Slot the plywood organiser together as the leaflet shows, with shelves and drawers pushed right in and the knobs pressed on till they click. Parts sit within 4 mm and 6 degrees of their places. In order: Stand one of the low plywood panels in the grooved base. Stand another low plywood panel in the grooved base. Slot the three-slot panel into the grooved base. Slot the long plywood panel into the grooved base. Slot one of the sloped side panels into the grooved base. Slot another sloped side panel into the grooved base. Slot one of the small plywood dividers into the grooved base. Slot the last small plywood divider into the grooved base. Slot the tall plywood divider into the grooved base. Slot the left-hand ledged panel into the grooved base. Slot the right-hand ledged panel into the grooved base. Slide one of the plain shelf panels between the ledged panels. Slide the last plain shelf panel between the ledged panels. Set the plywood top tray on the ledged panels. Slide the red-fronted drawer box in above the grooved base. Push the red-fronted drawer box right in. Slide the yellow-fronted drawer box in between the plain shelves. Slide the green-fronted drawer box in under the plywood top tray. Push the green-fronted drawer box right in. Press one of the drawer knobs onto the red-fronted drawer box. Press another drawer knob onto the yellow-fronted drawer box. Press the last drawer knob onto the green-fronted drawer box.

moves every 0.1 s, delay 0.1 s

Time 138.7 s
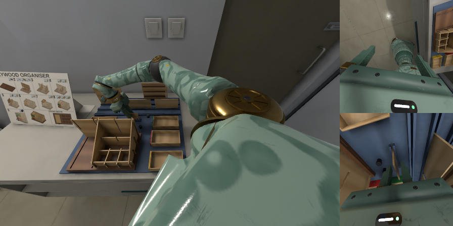C546 R442622364535594501499500600016e490546351 L398547221499600500548500588110e407499150 E438546

hold
hold
hold
R500491500
R500482500
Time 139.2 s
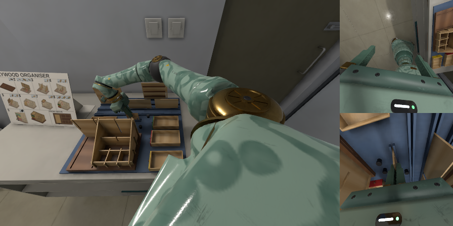C546 R442622364535594501499500600003e490546351 L398547221499600500548500588110e407499150 E438546

R501475499500499501500
R501472498500497500500
R500469494500492500500
R498467490500486499500
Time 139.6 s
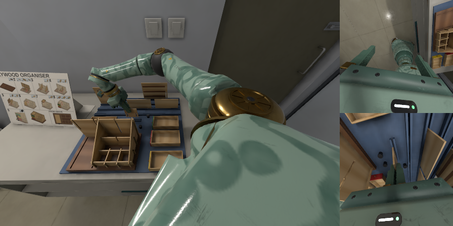C546 R442611364534594502496500600003e492540353 L398547221499600500548500588110e406499150 E438546

R498467487500483499500
R498468485500481499500
R499470484500481500500
R499472483500481500500
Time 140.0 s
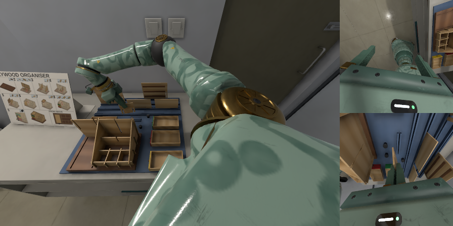C546 R441598358533594511470499595003e493531353 L398547221499600500548500588110e407499150 E438546

R499475483500481500500
R498477482500481499500
R498478482500481499500
R498480482500481500500
